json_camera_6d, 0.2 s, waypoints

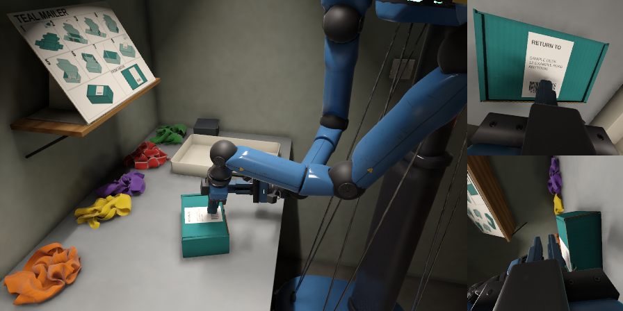R -9 102 1085, -100 -1 8, 3 88 48, 13. L -66 165 1020, -18 76 63, -13 -65 75, 0. Base. Camera 1548, 1 -87 -48
{"right": {"position": [-0.009, 0.102, 1.085], "rotation": [0.074, -0.481, 0.874, 0.026, 0.877, 0.480], "gripper": 0.013}, "left": {"position": [-0.066, 0.165, 1.020], "rotation": [-0.975, -0.051, -0.217, -0.133, -0.652, 0.747], "gripper": 0.000}, "base": [0.000, 0.000, 0.000]}

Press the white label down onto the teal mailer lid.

{"right": {"position": [-0.008, 0.102, 1.085], "rotation": [0.074, -0.481, 0.874, 0.026, 0.877, 0.480], "gripper": 0.013}, "left": {"position": [-0.061, 0.170, 1.024], "rotation": [-0.975, -0.049, -0.216, -0.133, -0.652, 0.747], "gripper": 0.000}, "base": [0.000, 0.000, 0.000]}
